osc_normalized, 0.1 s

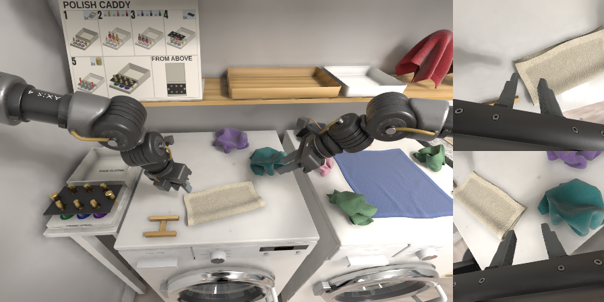R 548 -208 126, 29 54 -79, 87 -49 -2, 43. L 506 112 87, 21 -23 -95, -37 -92 14, 33. Base. Head -3 41. Camera 134 -5 558, 75 -4 -66, -5 -100 0

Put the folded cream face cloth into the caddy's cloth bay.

[-0.007, -0.032, 0.019, 0.043, -0.036, -0.083, 0.23, -0.010, -0.005, 0.000, 0.024, -0.003, 0.100, 0.34, 0.000, 0.000, 0.000, 0.000, 0.000]
